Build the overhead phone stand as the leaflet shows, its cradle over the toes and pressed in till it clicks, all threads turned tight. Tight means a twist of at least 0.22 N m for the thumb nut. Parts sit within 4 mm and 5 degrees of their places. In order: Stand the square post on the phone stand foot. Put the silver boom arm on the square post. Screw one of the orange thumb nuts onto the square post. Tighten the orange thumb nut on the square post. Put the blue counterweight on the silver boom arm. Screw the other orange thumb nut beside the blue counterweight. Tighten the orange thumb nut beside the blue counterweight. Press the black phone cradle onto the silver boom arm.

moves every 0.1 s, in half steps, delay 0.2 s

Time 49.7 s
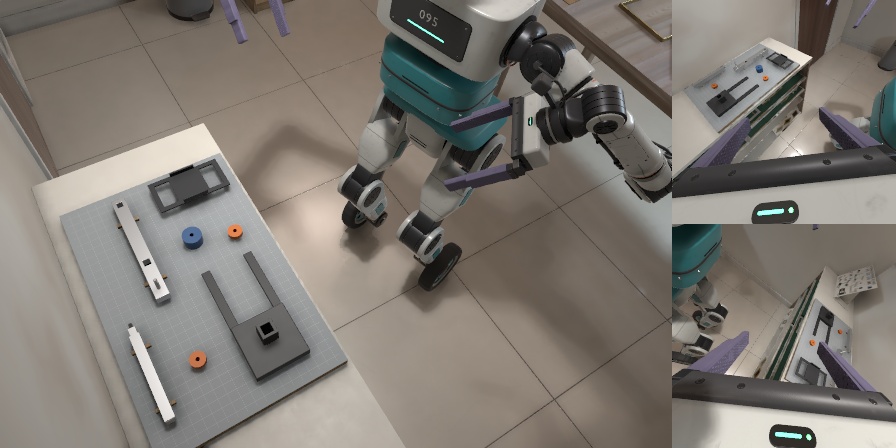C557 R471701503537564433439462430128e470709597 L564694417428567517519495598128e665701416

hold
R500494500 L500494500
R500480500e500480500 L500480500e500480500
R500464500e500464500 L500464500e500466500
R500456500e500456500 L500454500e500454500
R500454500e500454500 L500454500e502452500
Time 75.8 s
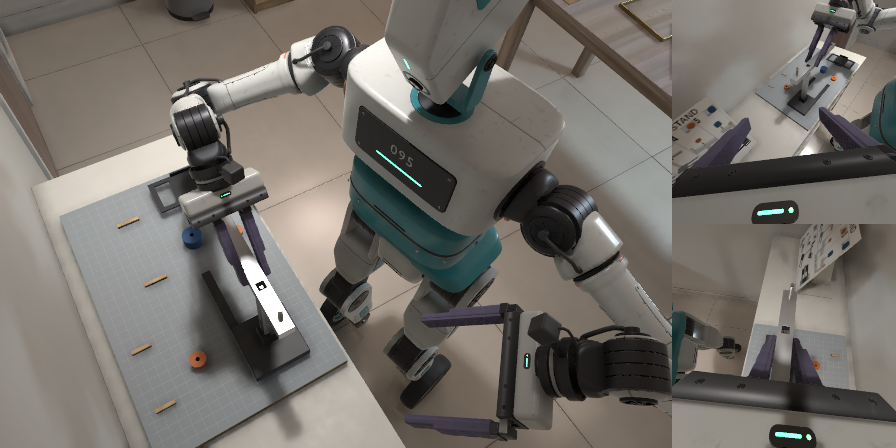C557 R476710358532578447414500449030e440703452 L537681311429567520523495597128e639688305

hold
R500506500
R500514500
R500516502
R500512502500500500521
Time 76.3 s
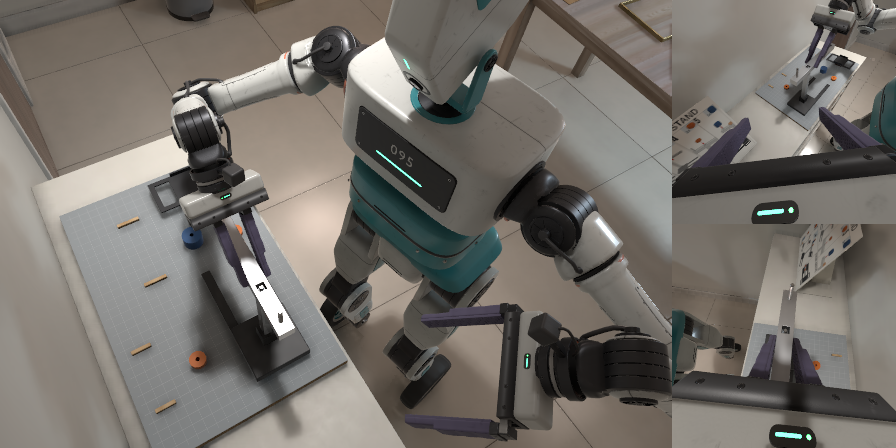C557 R476712358532578447414500449030e441704452 L537681311429567520523495597128e639688305

R500506500
hold
hold
hold
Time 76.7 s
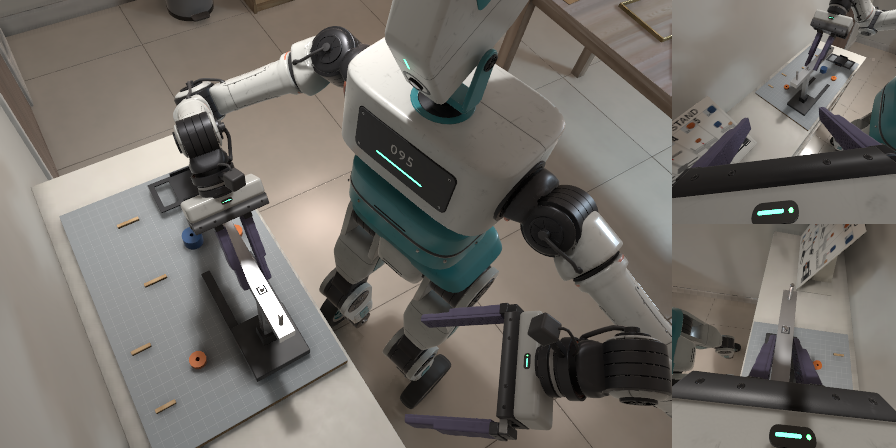C557 R476714358532578447414500449040e441705453 L537681311429567520523495597128e639688305

hold
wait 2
R495490507
R489476516500500500503
R481456525500498502500
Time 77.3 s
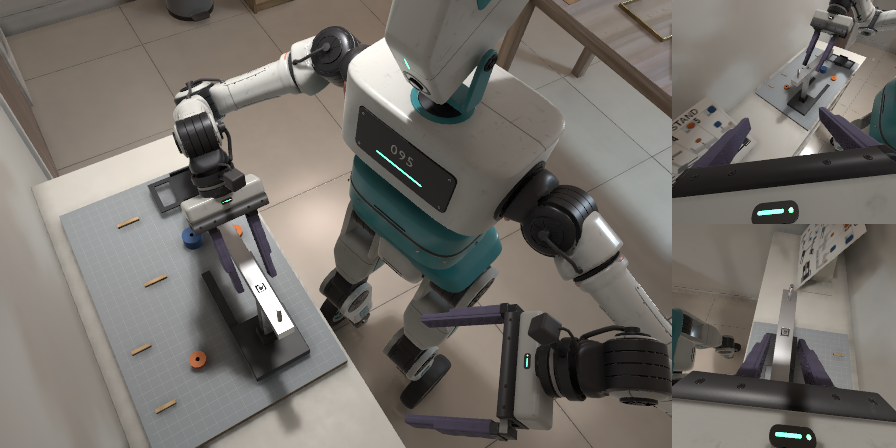C557 R476713359532578447414501448051e441705454 L537681311429567520523495597128e639688305

R473444525501494506500
R457446504505486515500
R447460478510474524500e479440439
R443494457512464533500e481428437
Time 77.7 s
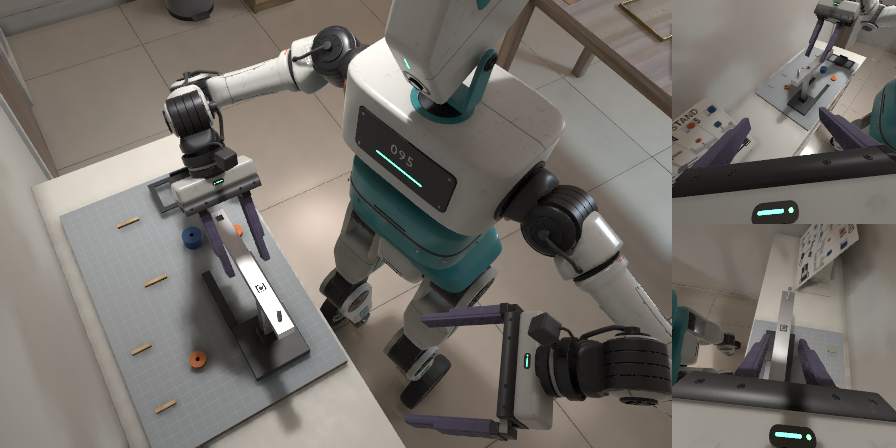C557 R471703363531580448416497446054e438697452 L537681311429567520523495597128e639688305

R439532446515458537500e489436439
R443562447517454538500e500460435
R450580450518452536500e505470438
R457592457518452534500e511482441
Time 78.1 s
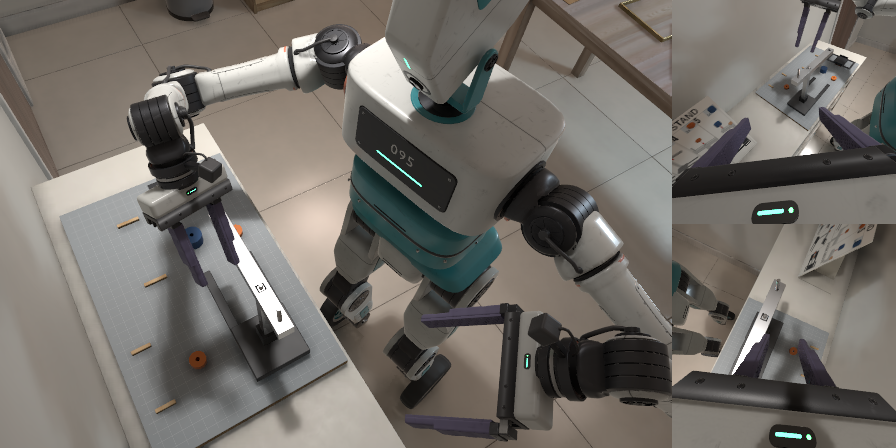C557 R458705354523591465437486424054e435684437 L537681311429567520522495597128e639688305

R462596464521450530500
R469600472524450527500
R474598475522452524500
R481588480517462517500
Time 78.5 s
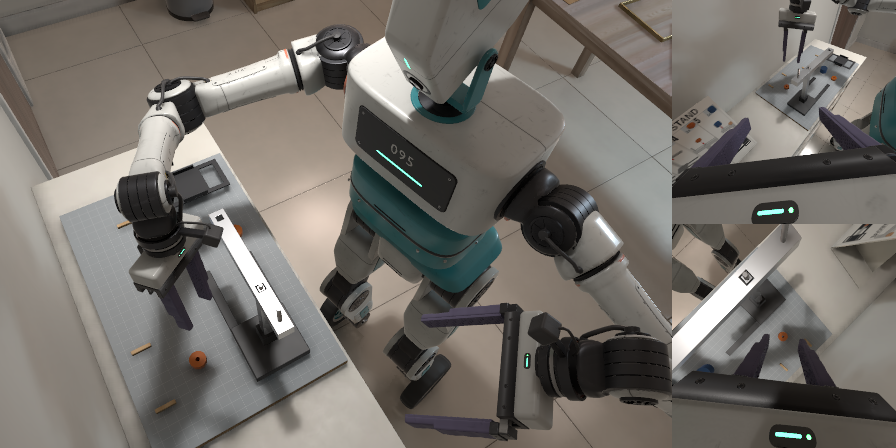C557 R449727344509599489478491403054e439682423 L537681311429567520522495597128e639688305

R488574488512474512500
R493554495507486507500
R499534496502494502500
R500516498
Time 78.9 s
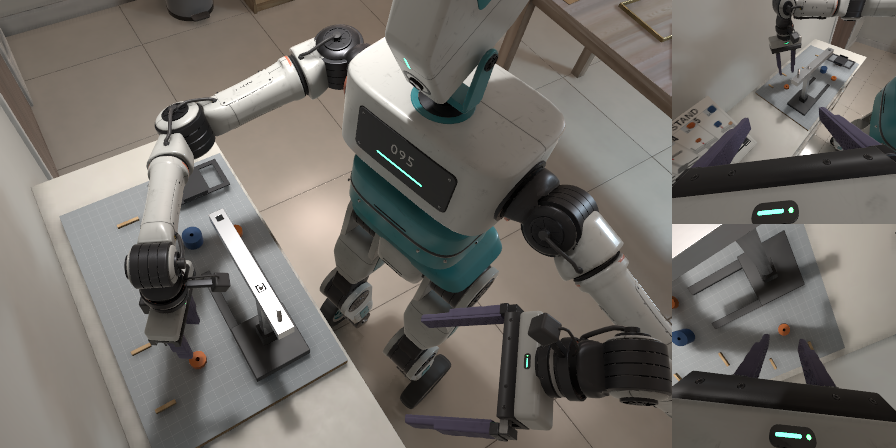C557 R446742341501600500499500400054e444685416 L537681311429567520522495597128e639688305

hold
hold
R500512500
R500526500
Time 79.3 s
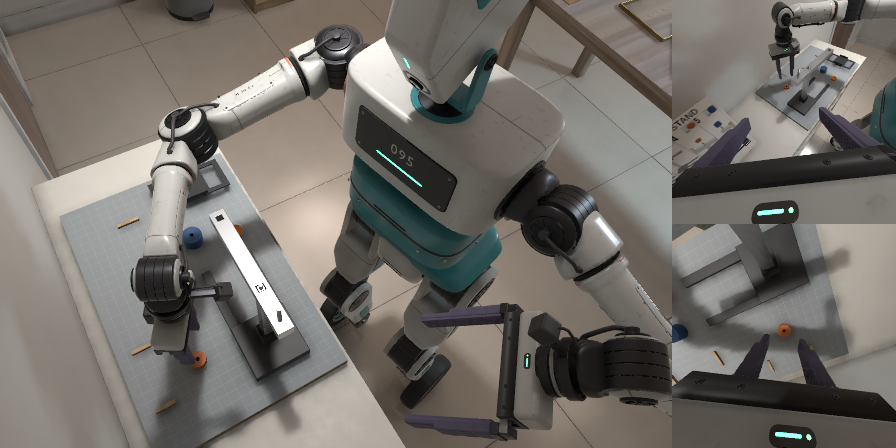C557 R446745341500600500500500400054e444686416 L537681311429567520523495597128e639688305

R500546500
R500562500
R500570500
R500566500
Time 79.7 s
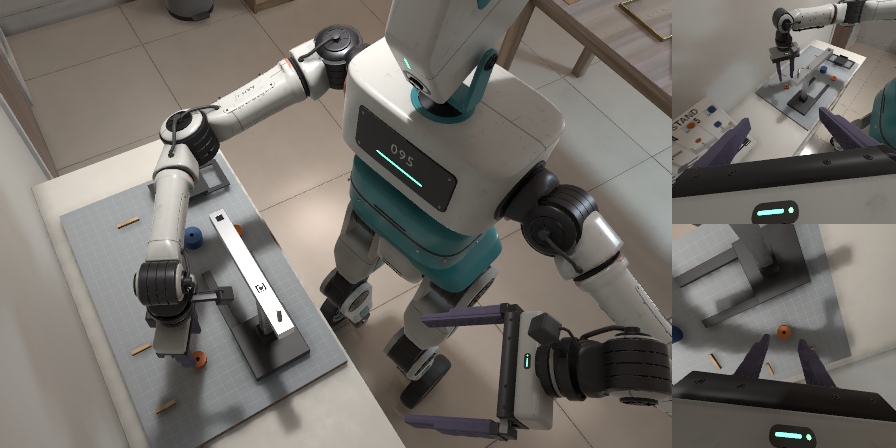C557 R446752341500600500500500400054e445690416 L537681311429567520523495597128e639688305

R500552500
R500538500
R500528500500500502500
R500520500
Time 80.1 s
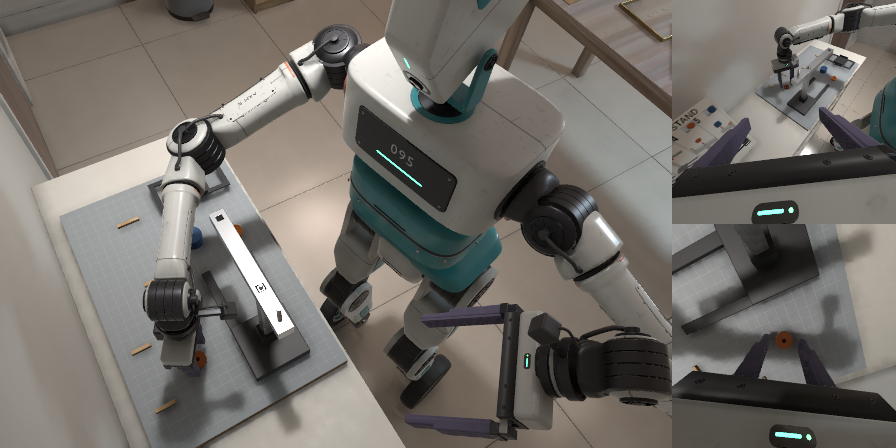C557 R446765341500600500500500400054e447695416 L537681311429567520523495597128e639688305

R500510500
hold
hold
R500500500500500500467
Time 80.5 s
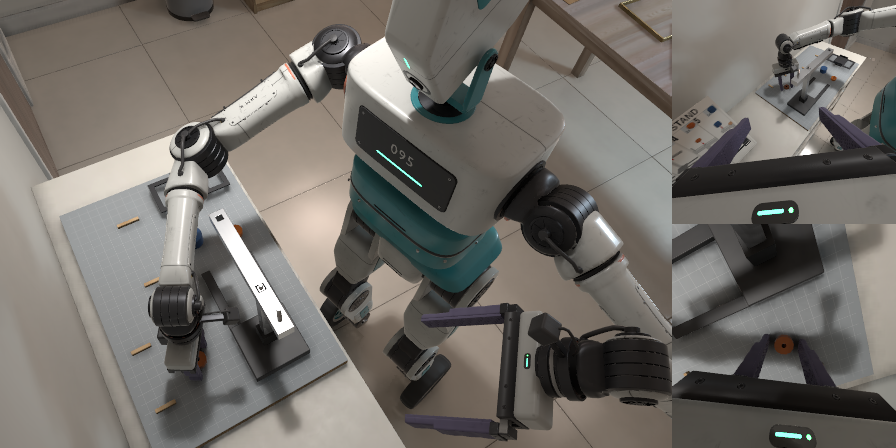C557 R446768341500600500500500400054e447696416 L537681311429567520523495597128e639688305

hold
hold
hold
hold
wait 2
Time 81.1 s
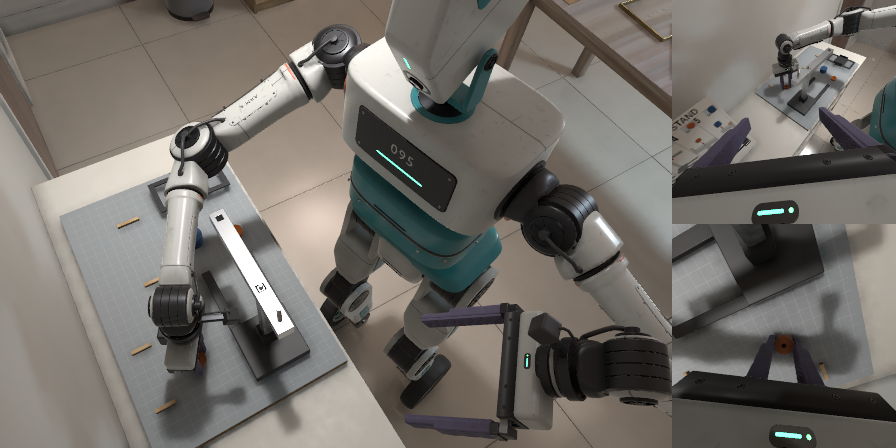C557 R446768341500600500500500400032e447696416 L537681311429567520523495597128e639688305

hold
R500486500
R500468500500498500500
R502442500500492500500
R504420501500482500500
R508404499500460498500
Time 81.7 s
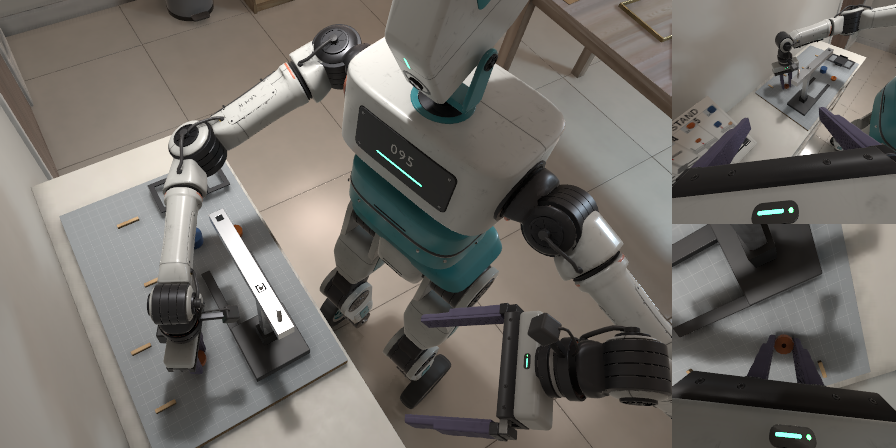C557 R446764341499600500501500400032e446693416 L537681311429567520523495597128e639688305

R512398500500440498500
R518398501502428500500e493454493
R522398502502426500500
R526398503502424500500e495434493
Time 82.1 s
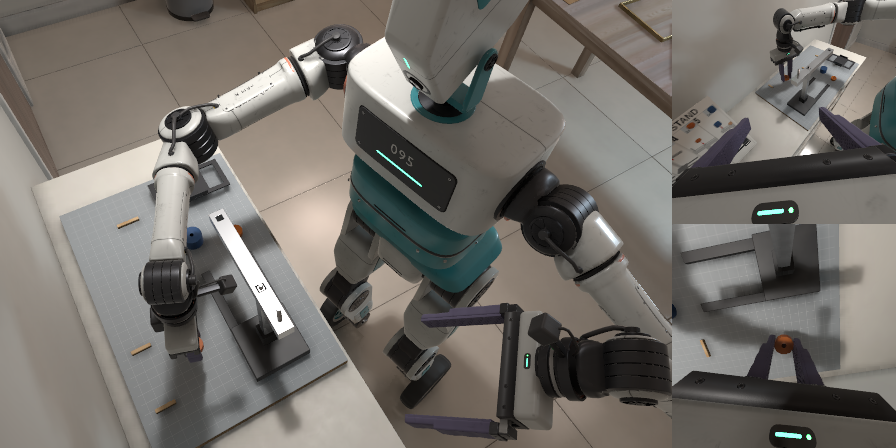C557 R448743341500600499535500406032e443682416 L537681311429567520523495597128e639688305

R528400505500424500500e495418495
R533402508500426500500e498414502
R541406510502426498500e507416497
R548416515502428500500e508426501
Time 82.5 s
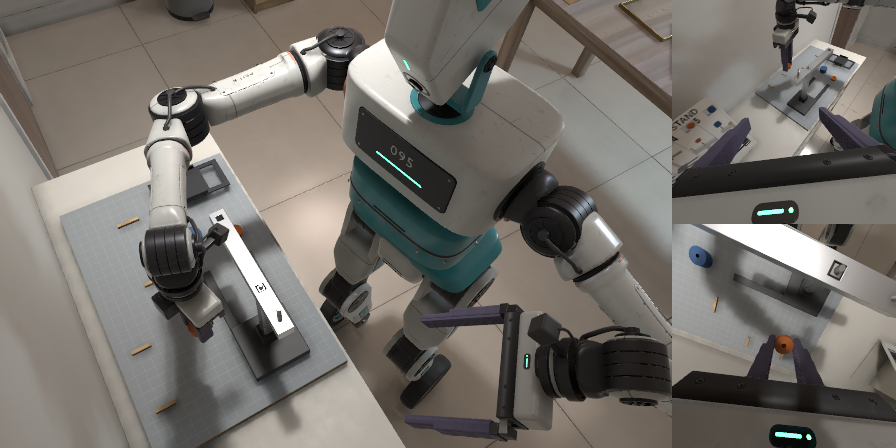C557 R454720342499600499581500441032e442666415 L537681311429567520523495597128e638688306

R553428520500434500500e507440505
R555450522500450498500e502464509
R554478526502468498500e502486502
R541494520502482500500
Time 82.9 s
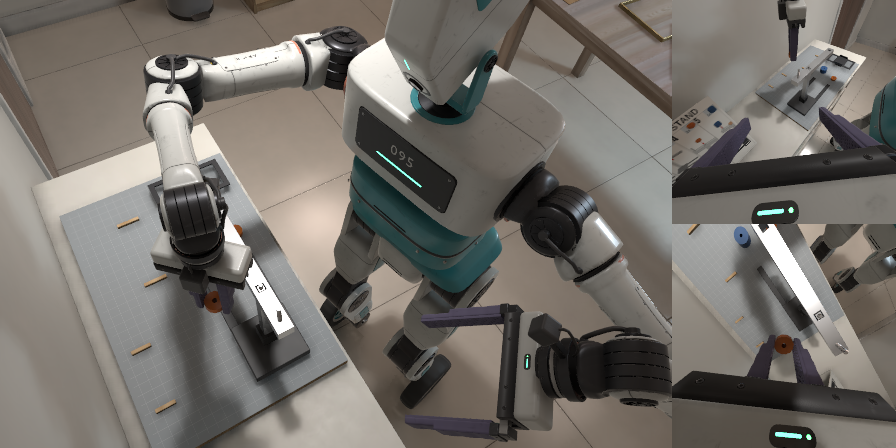C557 R464703346499600499599501489032e443653416 L537681311429567520523495597128e639688305

R526502513
R513504506
R504502503500500498500
hold
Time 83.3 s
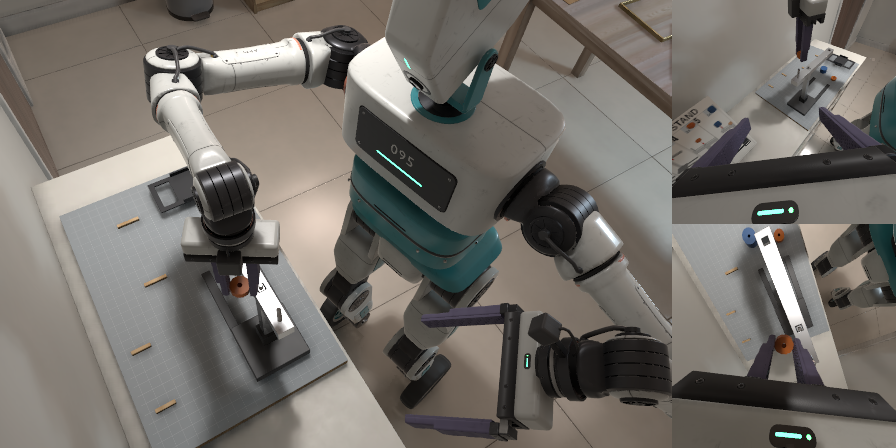C557 R472702350499600500600501500032e443653416 L537681311429567520523495597128e639688305

hold
R509502506
R518506513
R527514521
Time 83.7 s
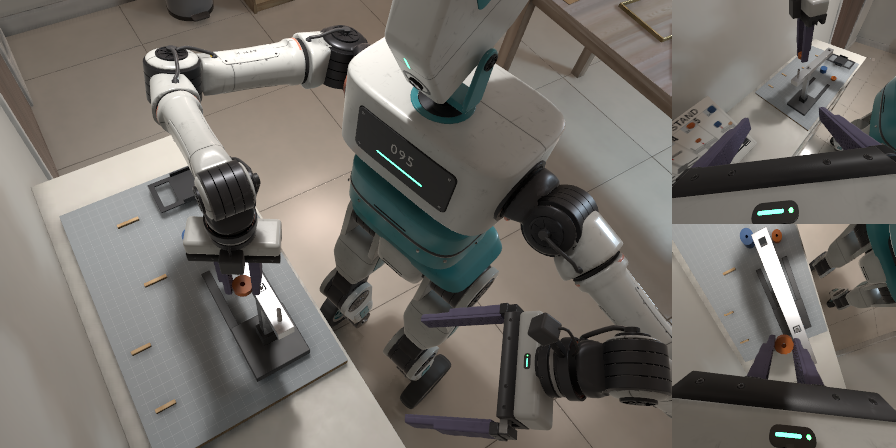C557 R473702350500600500600500500032e443653417 L537681311429567520523495597128e639688305

R530522524500500498500
R521526516
R507524507
R500520500
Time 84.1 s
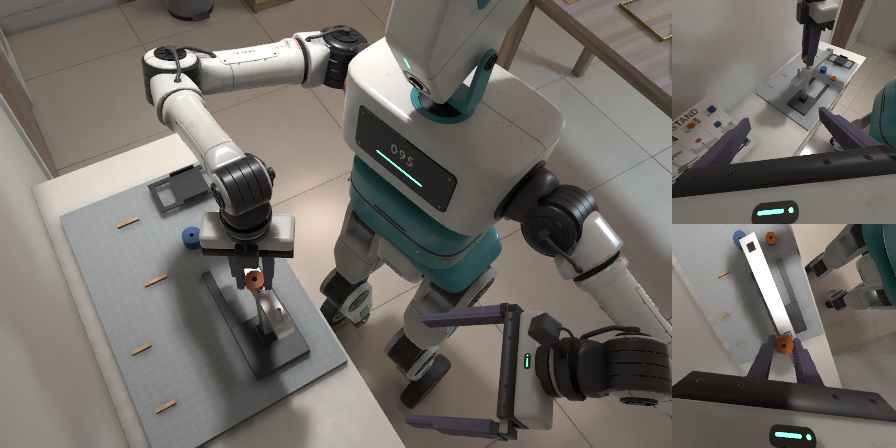C557 R478706354500600500600500500032e442655418 L537681311429567520523495597128e639688305

R500516500
R500510500
hold
hold
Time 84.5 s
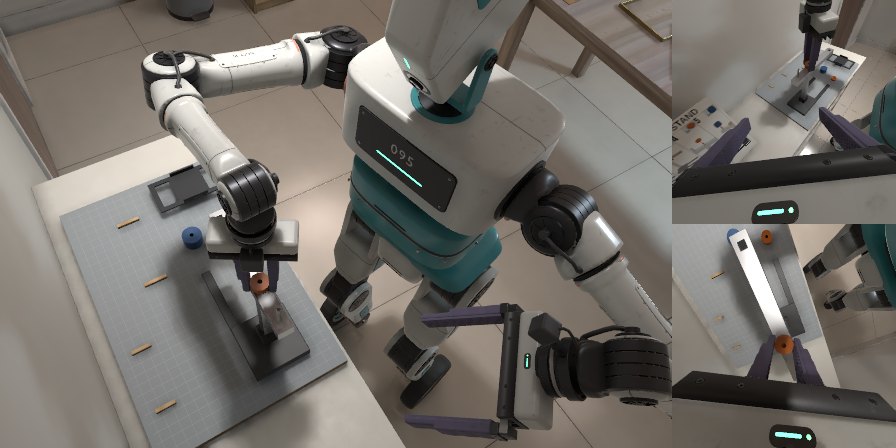C557 R479709355500600500600500500032e441657418 L537681311429567520523495597128e639688305

R500504500500544500500
R500504500500588500500
R498504500502604500500
R498504500502606502500
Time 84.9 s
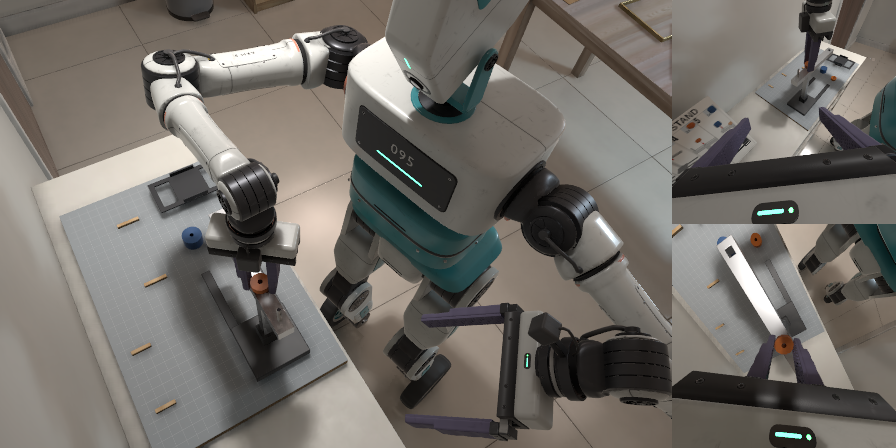C557 R479709355501600500592499460032e441656419 L537681311429567520523495597128e639688305

R498504500502606502500e501482506
R498504502500606502500
R498504502500606500500
R500504502502606500500
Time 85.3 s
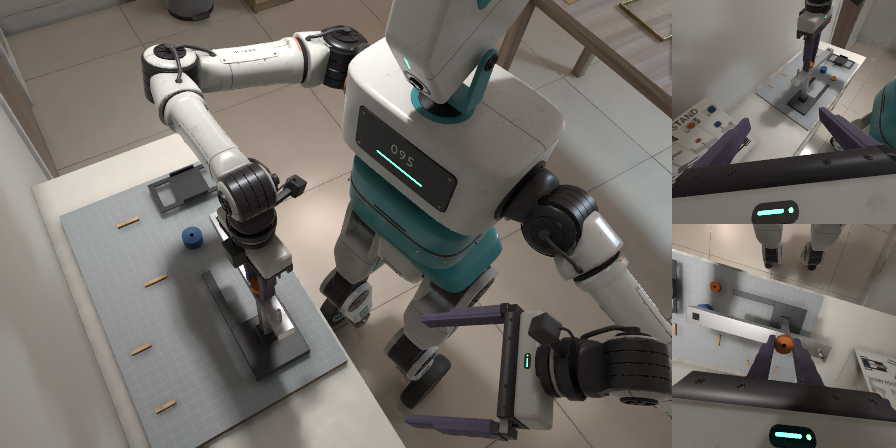C557 R479709355500600499545499411032e442653420 L537681311429567520523495597128e639688305

R500504500502606500500
R500504500502606500500
R498504500500606500500e503480505
R498504502500606500500
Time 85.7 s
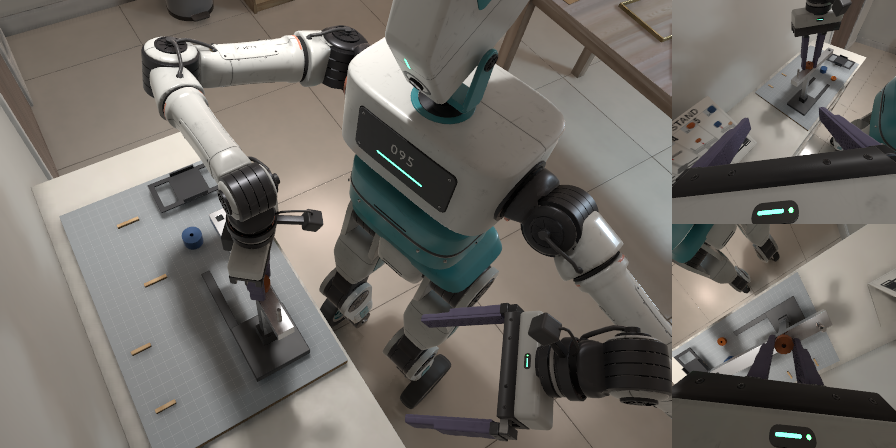C557 R479709355500600500468500405032e442651420 L537681311429567520523495597128e639688305

R498504502500606502500
R500504500502608502500
R498504500502608502500
R498504500500606502500
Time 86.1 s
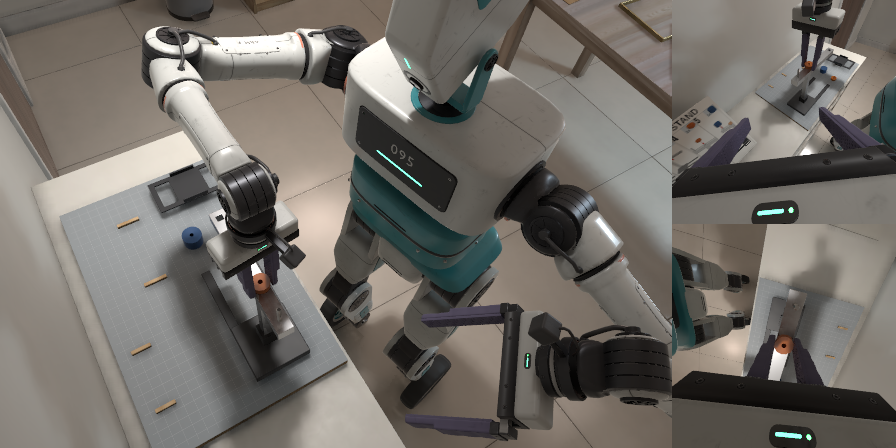C557 R479709355501600500410501457032e443647421 L537681311429567520523495597128e639688305

R498504500500606502500e505478505
R498504502500606502500
R498504500502606502500
R498504502502606502500
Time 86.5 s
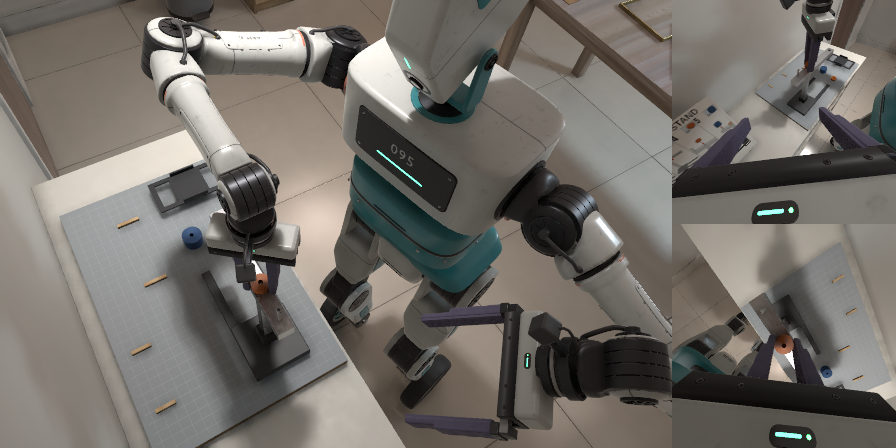C557 R479709355501600499410501543032e444643422 L537681311429567520523495597128e639688305

R498504502502606502500
R498502502502606500500e512474502
R498502502502606500500
R498502502502606500500
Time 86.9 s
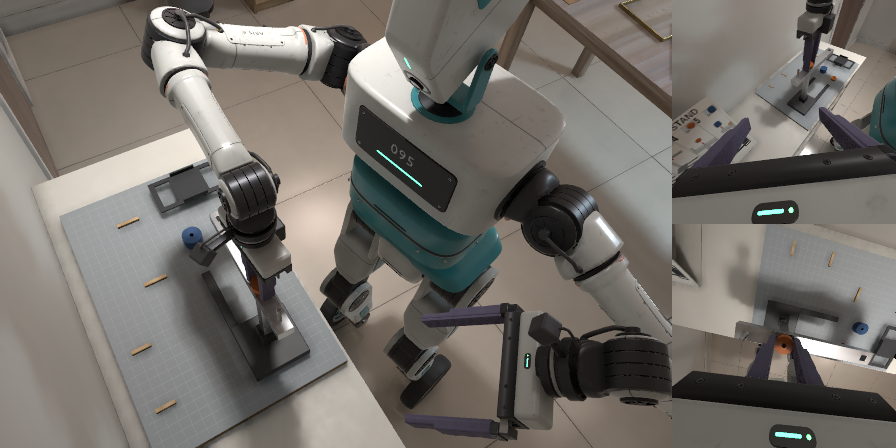C557 R479710355501600499467501595032e445639423 L537681311429567520523495597128e639688305

R500502502502606500500
R500502500502606500500
R500502500502604500500
R498502500502598500513
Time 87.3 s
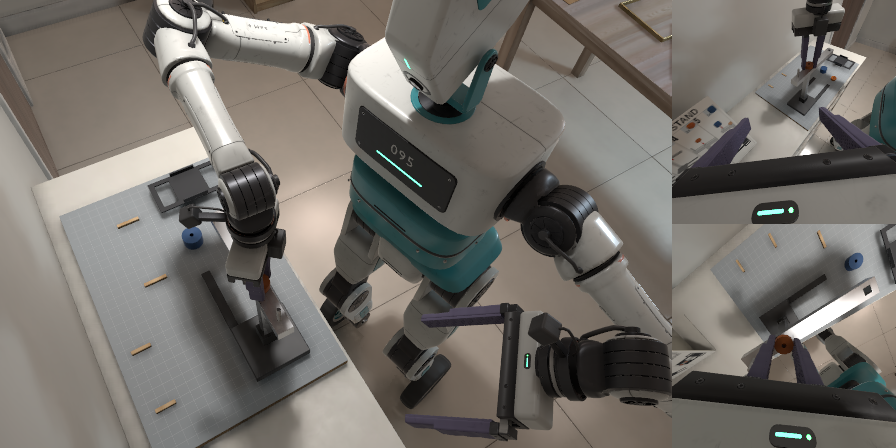C557 R479710355501600499536500593032e448634423 L537681311429567520523495597128e639688305

R498502500502562502500
hold
hold
hold
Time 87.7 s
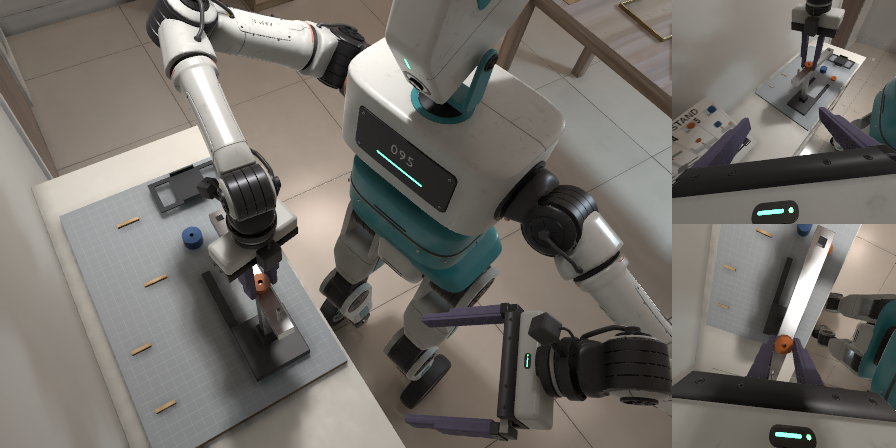C557 R479710355500600500574500567032e449631423 L537681311429567520523495597128e639688305

hold
R500502500
hold
hold
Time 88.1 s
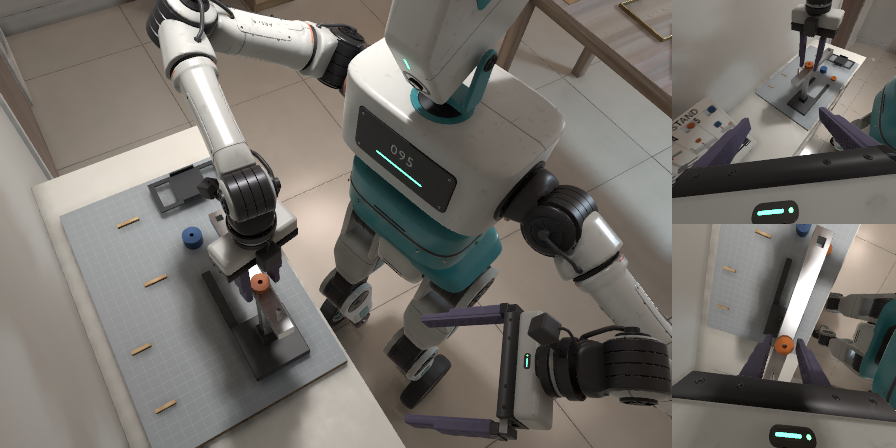C557 R479710355500600500574500567045e449631423 L537681311429567520523495597128e639688305

hold
R500500500500456500500
R500500500500412500500
R500500500500396498500e488520500
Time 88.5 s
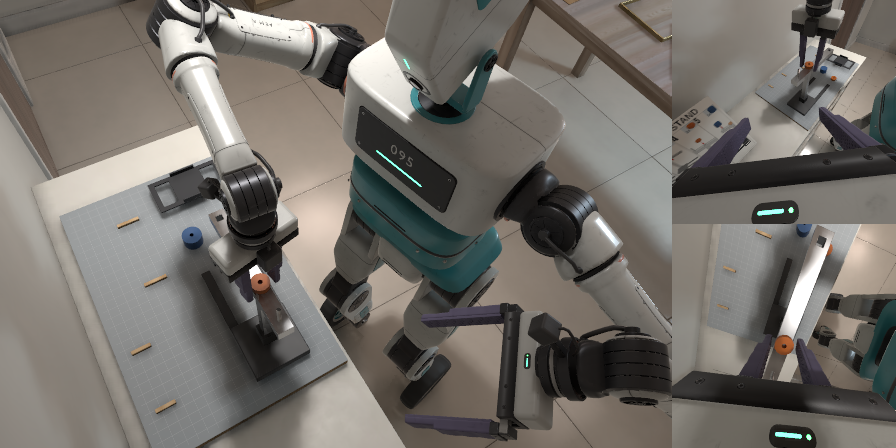C557 R479710355499600500565500576045e449632423 L537681311429567520523495597128e639688305

R500500500500394500500
R500500500500394500500
R500500502500394500500
R498500500500394500500
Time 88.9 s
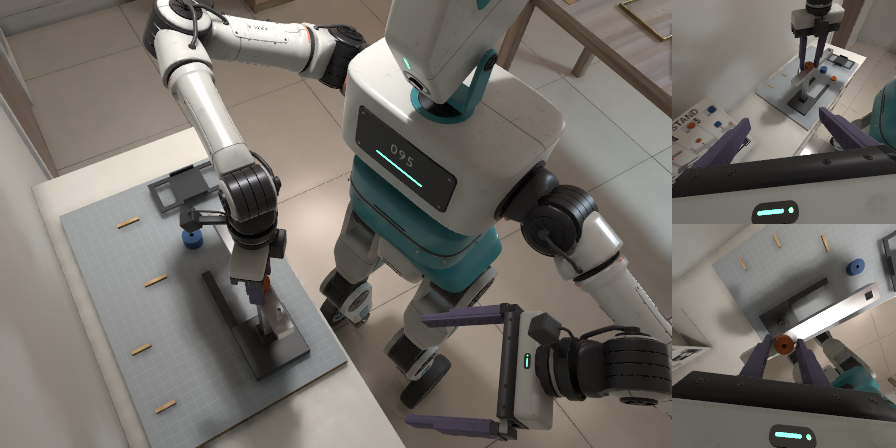C557 R479710355500600500491500600045e446636422 L537681311429567520523495597128e639688305

R500500500500394500500
R500500500500394500500
R500500500500394500500
R500502500500394500500e496514497
